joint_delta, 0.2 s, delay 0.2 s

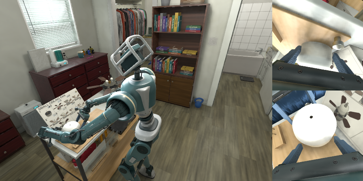R joints 51 0 -66 65 -129 52 -10, 539 144 48, 29 56 -77, 89 -45 1, 101. L joints 52 34 -43 46 93 -83 87, 568 273 48, 3 -65 -76, 100 4 0, 101. Torso joints 432. Base. Camera -308 813 906, 34 -80 -49, -93 -38 -4

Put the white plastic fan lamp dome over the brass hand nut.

R506473498465489489511500 L481503503543495523536500 B500500500
